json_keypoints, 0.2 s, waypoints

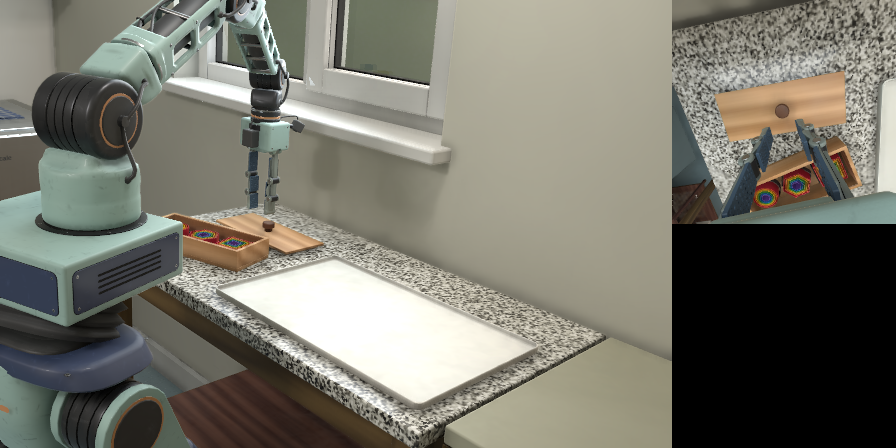R 640 115 85, -2 1 -100, -24 -97 -1, 42. Base. Camera -702 -750 557, 85 43 -31, 47 -88 6
{"arm": {"points": [641.3, 113.9, 204.5, 647.2, 145.3, 84.7, 631.9, 84.8, 84.4]}, "base": [0.0, 0.0, 0.000]}

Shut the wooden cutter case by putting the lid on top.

{"arm": {"points": [659.3, 107.8, 193.7, 669.0, 138.3, 73.9, 648.6, 79.3, 73.5]}}
